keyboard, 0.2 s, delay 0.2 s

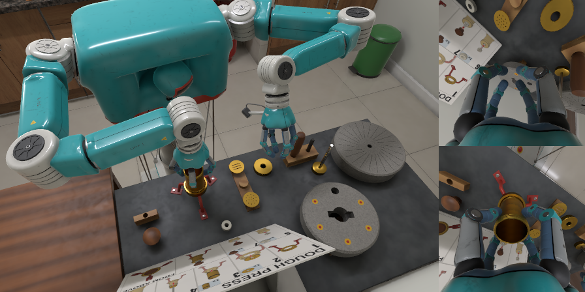R -69 632 376, 0 100 0, 100 0 5, 46, tips 0 -30 123, 30 0 122, 0 29 122, -29 0 122. L 159 602 421, 11 84 -53, -25 54 80, 24, tips 0 19 123, 18 0 123, 0 -19 123, -19 0 123. Base. Camera 769, 0 81 59, 100 0 0

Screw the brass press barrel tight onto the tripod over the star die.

R> a1 e25 x15
